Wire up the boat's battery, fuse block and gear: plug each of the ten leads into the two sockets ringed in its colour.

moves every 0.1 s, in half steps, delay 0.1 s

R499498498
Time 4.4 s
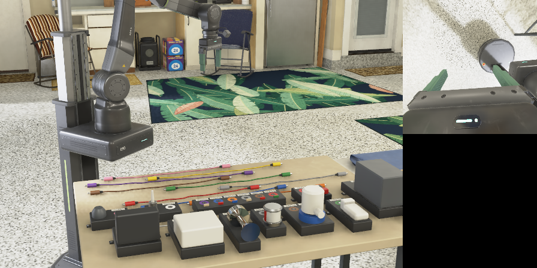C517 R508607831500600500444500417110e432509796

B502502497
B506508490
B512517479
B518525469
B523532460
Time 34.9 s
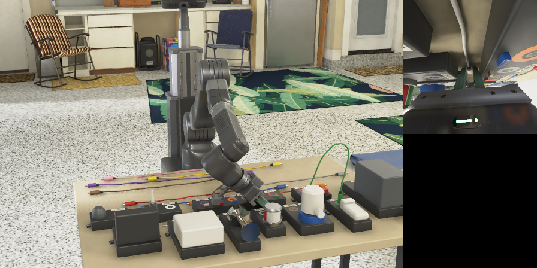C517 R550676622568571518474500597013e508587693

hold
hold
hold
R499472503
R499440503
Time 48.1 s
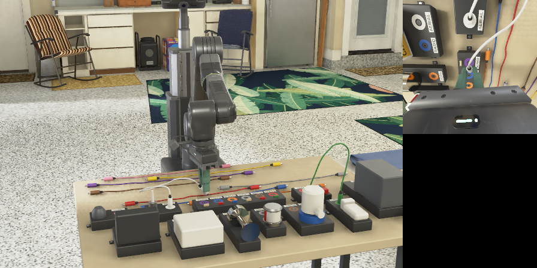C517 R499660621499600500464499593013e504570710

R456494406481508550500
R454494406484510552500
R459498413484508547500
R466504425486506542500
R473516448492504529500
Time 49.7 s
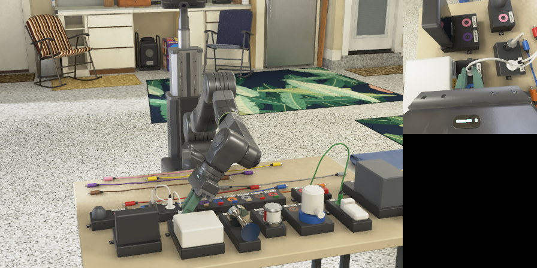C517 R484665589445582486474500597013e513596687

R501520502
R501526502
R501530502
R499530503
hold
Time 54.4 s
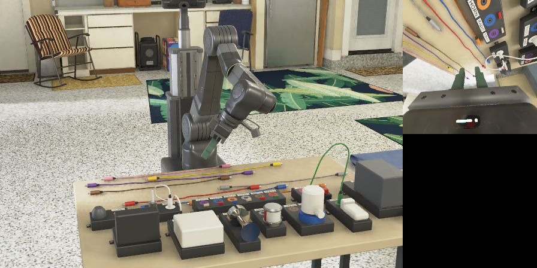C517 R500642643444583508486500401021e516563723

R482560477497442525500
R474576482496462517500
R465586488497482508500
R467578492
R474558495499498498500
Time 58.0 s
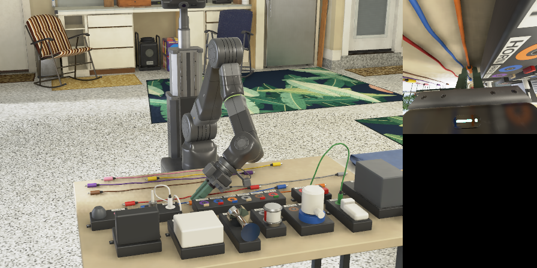C517 R491675636431570482526501403012e519572711

R509444501506508467500
R516450498511512452500
R528454493511514442500
R536456492511514435500
R542458492508514434500
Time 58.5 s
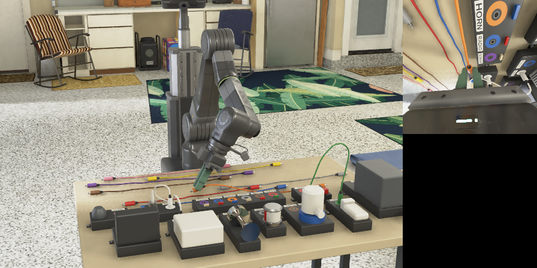C517 R495663635458591492518500402012e512564719

R546462490508514434500
R549472489507514435500
R554482489504514434500
R556496489501514433500
R556510489502514435500
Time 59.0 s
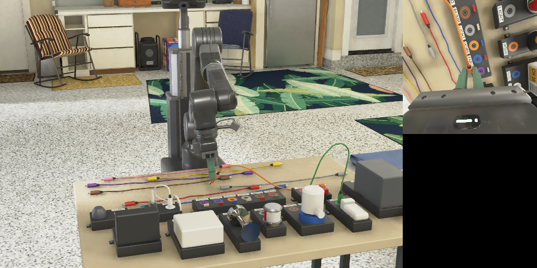C517 R508654632519598500505499400012e502563719

R548520490499514438500
R539528491498514445500
R525536497499510460500
R513540499500506474500
R505526502501504487500
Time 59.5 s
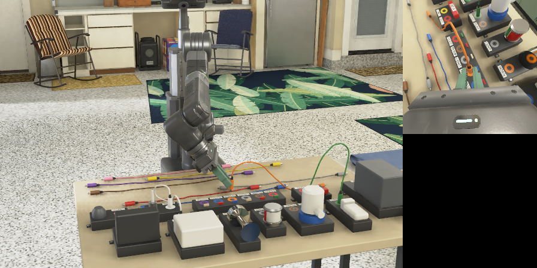C517 R520659629565576495493499400012e495568712

R501508504500502496500
hold
hold
hold
R501500502
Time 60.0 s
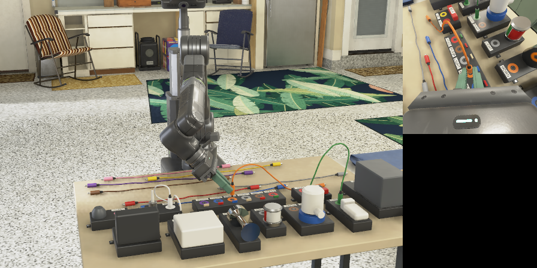C517 R520663629570571494491500400012e493569710

hold
R501500502
hold
R501500502
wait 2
R501502504
R501504504
R501510504
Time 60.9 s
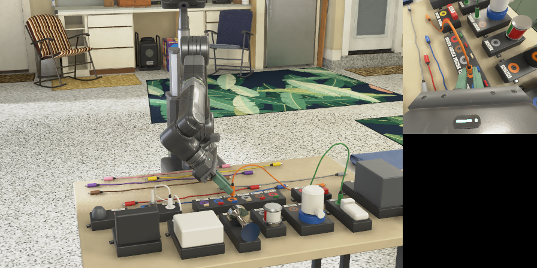C517 R520664629570572494491500400012e493569710

R501512502
R501508502
hold
hold
hold
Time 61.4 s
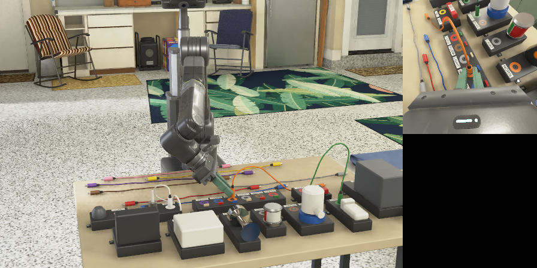C517 R520665629570571494491500400012e493570709

R501506502
R501508502
hold
hold
R501512502
R501520504
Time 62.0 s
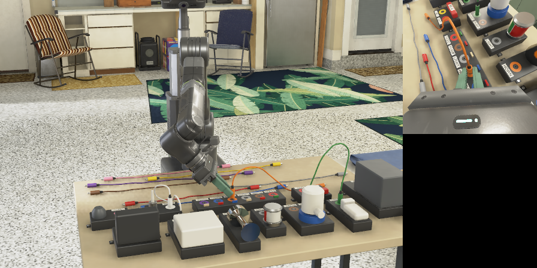C517 R520666629570571494491500400012e493570709

R501526504
R501528502
R501524502
hold
hold
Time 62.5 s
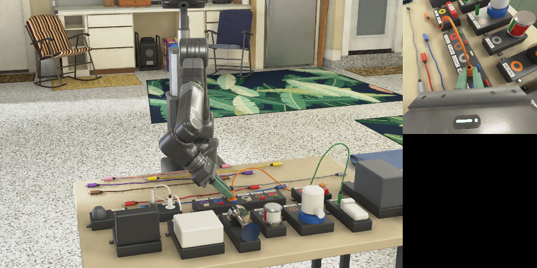C517 R520667629571570493491499400012e493571708

R501512504
R501500504500500506512
R501498504
hold
hold
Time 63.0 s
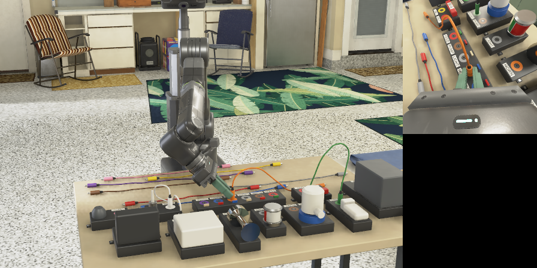C517 R520667629570571493491500400012e493571709

R501496502
hold
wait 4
R499498503
hold
hold
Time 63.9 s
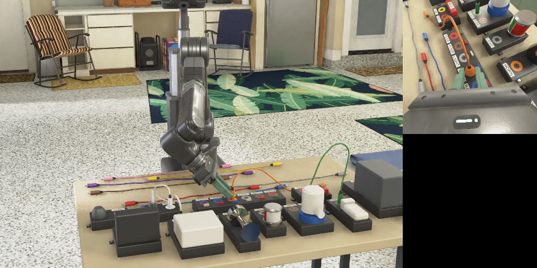C517 R520667629569572493491499400024e493570709

hold
R482480503501506504500
R464460506501514508500
R456448509503528518500
R464448512506540526500
R496454523510548530500
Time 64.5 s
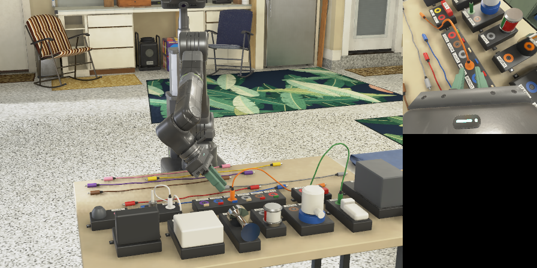C517 R513660630563577487479500402024e493565716

R531464535514554531500
R556478538516554530500
R566492536520554529500
R572500534524554527500
R571504532527554524500
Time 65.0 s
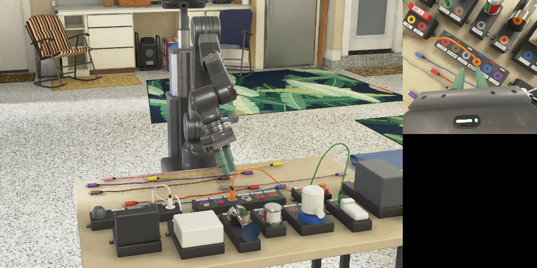C517 R522652638529593476436500424024e504555735

R571506532528556521500
R570508530531556518500
R570510530533556513500
R570512530534556510500
R571510532535554506500
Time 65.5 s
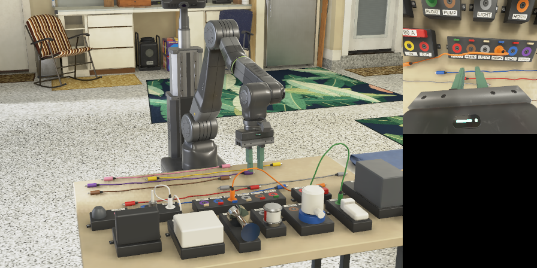C517 R541654646501600496406500466024e518559731

R573510531534554504500
R572510530534554499500
R572512530535554495500
R570510530535554490500
R570510530533556487500
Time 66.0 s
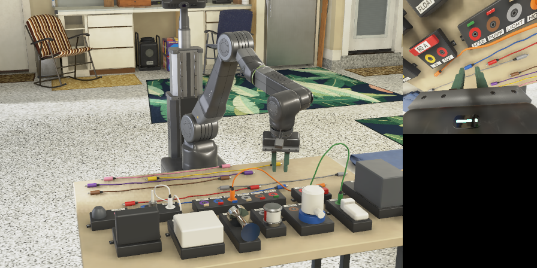C517 R562657654505596528402500517024e528568720

R572512530533556485500
R571512528531554481500
R571514528529554476500
R570514526526556474500
R566512525522552474500
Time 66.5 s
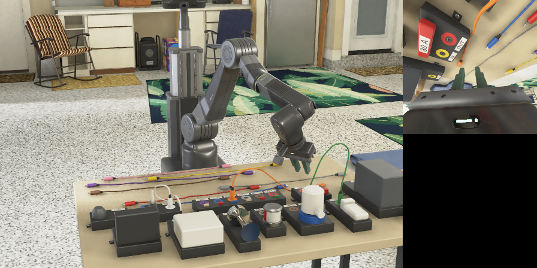C517 R582661662537581545423500564024e530572715

R558516522516546476500
R543526515512536480500
R525532509507524486500
R510520504502512493500
hold
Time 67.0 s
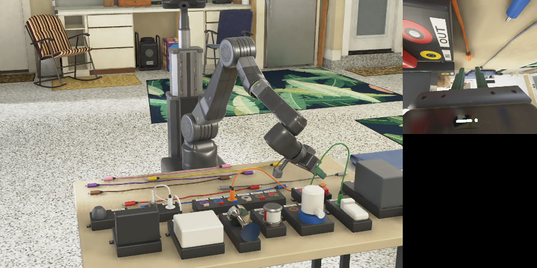C517 R596667667566565537452500588024e529572716

hold
R498500501
hold
hold
hold
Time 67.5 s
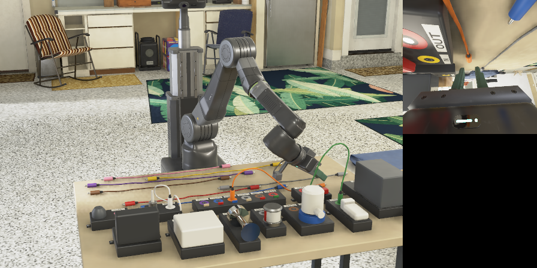C517 R596668668568565536453500588024e529572716

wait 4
R496516501502500499500
R496532500
R497532499
R499522503
R499512503
hold
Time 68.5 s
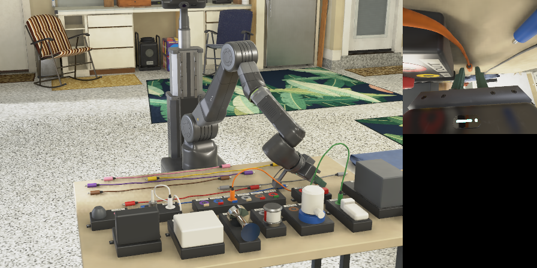C517 R596675667568564536453500588024e531575712

R498498501
R498498501499502498476
hold
R498498501500500500500
hold
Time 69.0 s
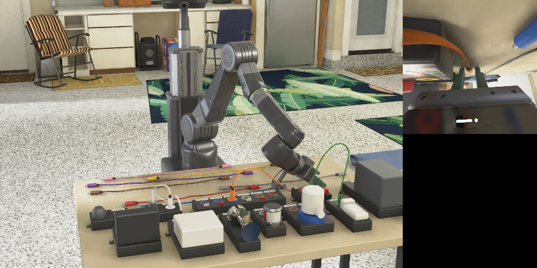C517 R596675667568564535454500589018e530575712

hold
hold
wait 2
R495472498497500503500
R488446492495502509500
R466440473489504522500
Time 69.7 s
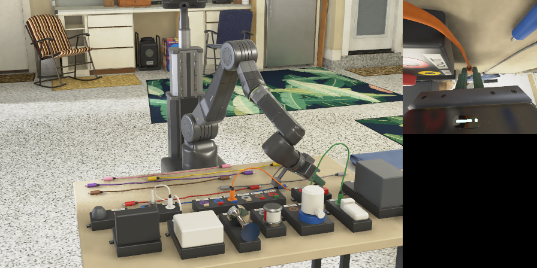C517 R595671667567566535454500589013e530574713

R442448452485504532500
R426454437481506540500
R417460427479508545500
R414464424478508547500
R411472423478506547500
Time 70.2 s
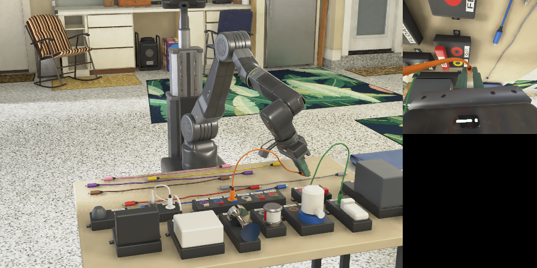C517 R578658651542589519459500591013e526567720

R411478421481506549500
R409482422481508549500
R409488422481508549500
R408492420481506549500
R408500420483506550500
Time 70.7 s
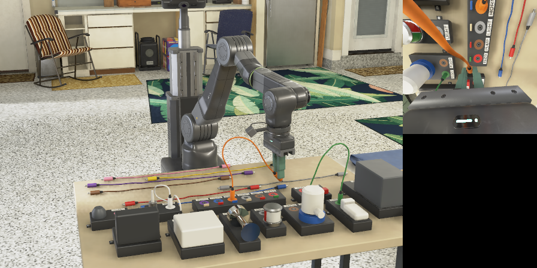C517 R554653629500600500465500594013e527571716

R408506420483508550500
R409512422483508550500
R410516424485506549500
R416520428486506546500
R426524437488504541500
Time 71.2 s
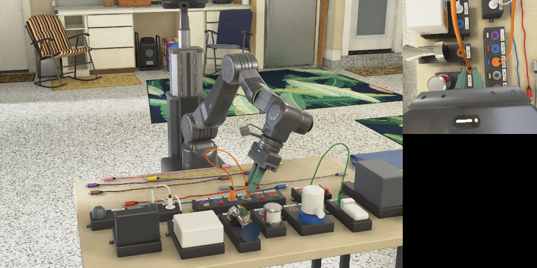C517 R529655607456589487472500596013e530583703

R449532458490502530500
R471538477495502519500
R486526493
R495510498
hold
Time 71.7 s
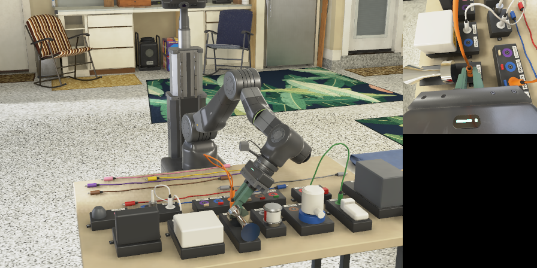C517 R520662599439577484474500597013e532595694

hold
hold
hold
hold
hold
R499502503
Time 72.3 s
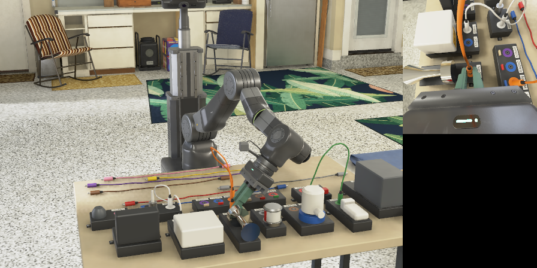C517 R520663598439577484474500597013e532595693

R499508503
R498512501
R498514501
R499516503
R499520503
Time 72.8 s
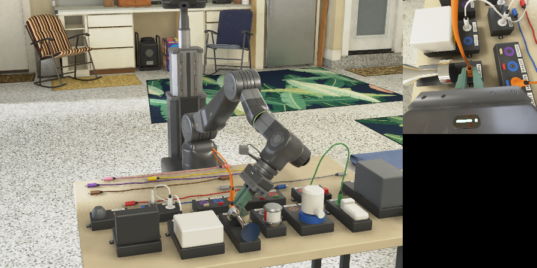C517 R520665598439577484474500597013e532596693

R499526503
R499530503
R499526503
hold
hold
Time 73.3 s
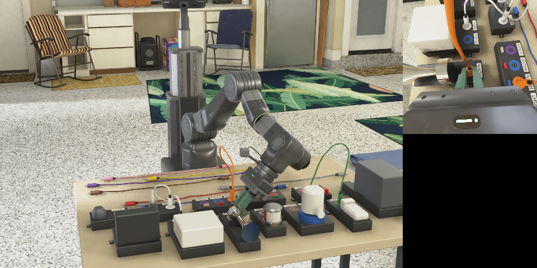C517 R520667599438576483474500597013e532597692

hold
hold
hold
hold
R499510503
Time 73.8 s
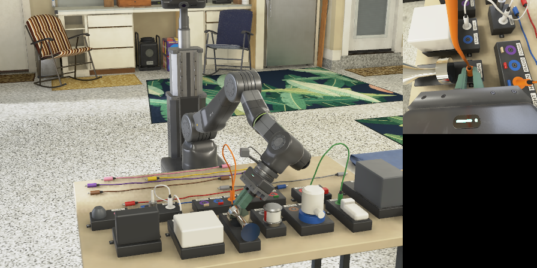C517 R520667599438576483474500597013e532597692

R499498503501500497511
R499496503501500497500
hold
hold
hold
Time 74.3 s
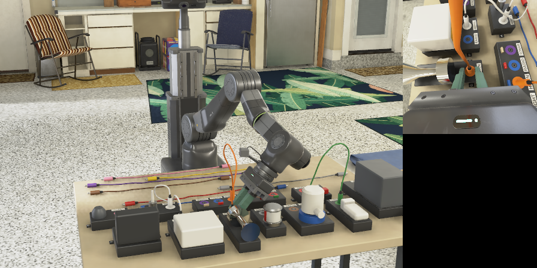C517 R520667599438577484474500597024e532596693

hold
R516478507502500495500
R534458515504500488500
R548456535506498472500
R552468555511498457500
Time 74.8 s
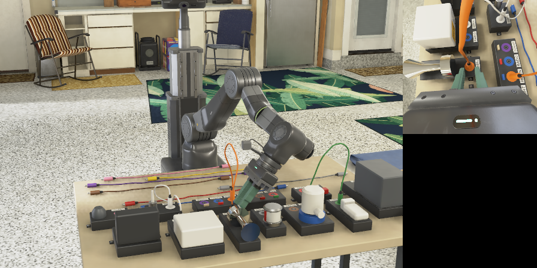C517 R525661601444582485474500596024e533594695

R554478571514498447500
R556490581517498444500
R554498588518498441500
R553502591517498440500
R551504592517498440500
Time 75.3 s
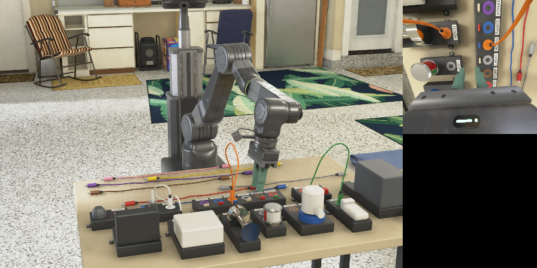C517 R540658622491600497471500596024e525576709

R549508592520496441500
R548510593520496441500
R549510590520498441500
R547510591520498441500
R547514591520496442500
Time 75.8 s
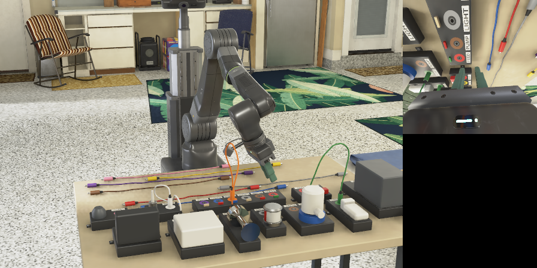C517 R554660647545588514469500595024e515565719

R544516584520496447500
R538518573518498452500
R525526552512498465500
R514534531506500478500
R506524515504500490500
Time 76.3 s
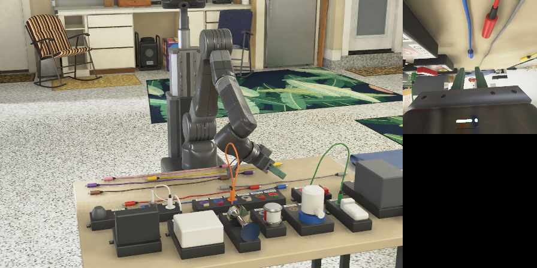C517 R564666665576560526467501594024e511565718

R500508506
R499500503
hold
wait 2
R499516503
R499534503
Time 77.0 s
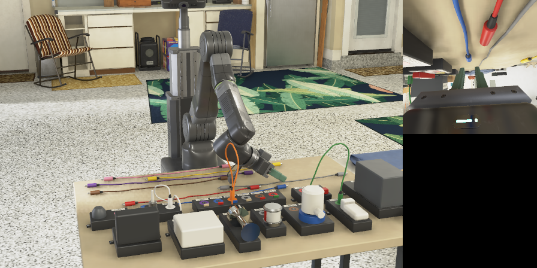C517 R564670666577557527467500594024e511567715

R500534500
R498524501
R499512503
hold
hold
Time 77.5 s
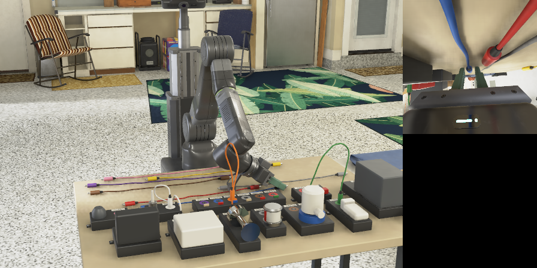C517 R564675666577557527467500594024e512570711

R499498503500500500476
hold
R500498500
hold
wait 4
R499472503
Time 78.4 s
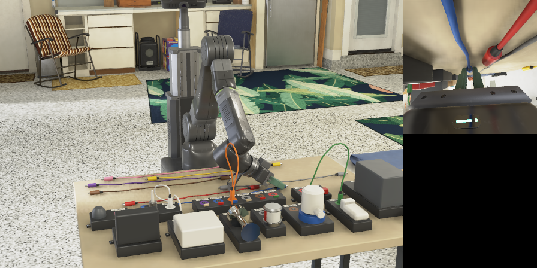C517 R564675666577557527467500594013e512570711

R499442503
R497416503
R495400504
R491388506495498504500
R487386510492494512500
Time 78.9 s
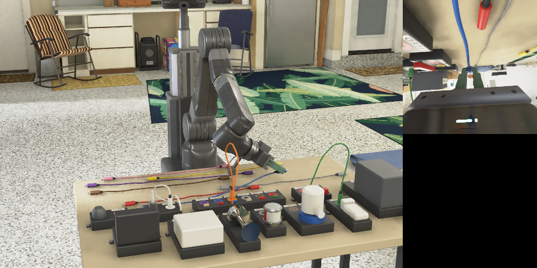C517 R564658666577558527467500594013e509563721

R483390511482488524500
R481396512471484535500
R477400513467482541500
R472404516466482544500
R466406518464482544500
